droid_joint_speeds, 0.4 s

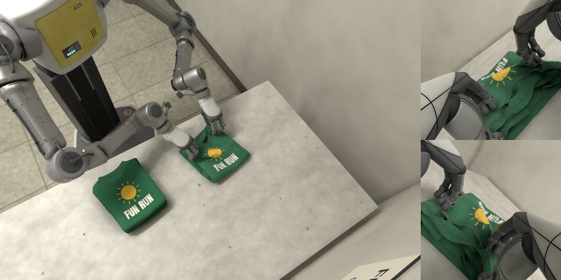R joints 56 30 -92 106 5 -78 103, 595 6 35, 19 2 -98, 98 8 19, 38, tips 14 23 134, 25 78 135, 6 78 135, -11 79 132. L joints 21 37 -46 111 9 -58 45, 610 153 34, 18 -6 -98, -93 32 -19, 38, tips 14 -24 134, 25 -78 135, 6 -78 135, -11 -79 131. Torso joints 774. Base. Camera 960 -401 1165, -25 39 -89, 81 58 3

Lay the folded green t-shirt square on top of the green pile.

[-0.01, -0.02, -0.04, -0.07, -0.03, 0.05, 0.04, 0.63, 0.000, 0.000, 0.000, 0.000, 0.000, 0.000, 0.000, 0.000, 0.000, 0.000, 0.000, 0.000, -0.03, -0.02, -0.01, -0.07, -0.04, 0.06, 0.00, 0.64, 0.000, 0.000, 0.000, 0.000, 0.000, 0.000, 0.000, 0.000, 0.000, 0.000, 0.000, 0.000, 0.000, 0.000, 0.000, 0.000]
